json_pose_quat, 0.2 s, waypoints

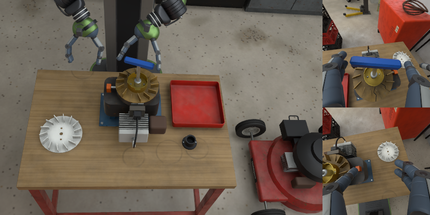R 451 -156 301, 57 -5 -82, -8 -100 0, 84, tips 0 -51 146, 12 50 147, -12 50 147. L 478 45 334, 79 -22 -57, -27 -96 0, 126, tips 0 75 145, 12 -74 147, -12 -74 147. Base. Camera 1284 -2 1319, -53 10 -84, 3 99 10
{"right": {"position": [0.451, -0.156, 0.301], "rotation": [0.011, 0.953, -0.040, 0.300], "gripper": 0.084, "thumb": [0.000, -0.051, 0.146], "index": [0.012, 0.050, 0.147], "middle": [-0.012, 0.050, 0.147]}, "left": {"position": [0.478, 0.045, 0.334], "rotation": [0.064, 0.878, -0.119, 0.459], "gripper": 0.126, "thumb": [0.000, 0.075, 0.145], "index": [0.012, -0.074, 0.147], "middle": [-0.012, -0.074, 0.147]}, "base": [0.000, 0.000, 0.000]}

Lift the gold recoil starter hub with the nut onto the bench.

{"right": {"position": [0.451, -0.156, 0.300], "thumb": [0.000, -0.052, 0.146]}, "left": {"position": [0.477, 0.044, 0.334], "thumb": [0.000, 0.070, 0.145], "index": [0.012, -0.070, 0.147], "middle": [-0.012, -0.070, 0.147]}}
